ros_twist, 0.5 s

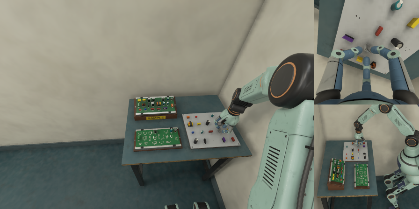R 434 -210 48, 0 0 -100, 100 0 0, 24, tips 0 -20 146, 18 10 146, -17 10 147. Base. Camera 55 204 685, 68 -5 -73, -7 -100 0

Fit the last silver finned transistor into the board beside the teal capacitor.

twist: {linear: {x: -0.002, y: 0.000, z: -0.033}, angular: {x: 0.00, y: 0.00, z: -0.02}}
gripper: {position: 0.024}
thumb: {thumb_x: 0.000, thumb_y: 0.000, thumb_z: 0.000}
index: {index_x: 0.000, index_y: 0.000, index_z: 0.000}
middle: {middle_x: 0.000, middle_y: 0.000, middle_z: 0.000}
cmd_vel: {linear: {x: 0.000, y: 0.000}, angular: {z: 0.000}}
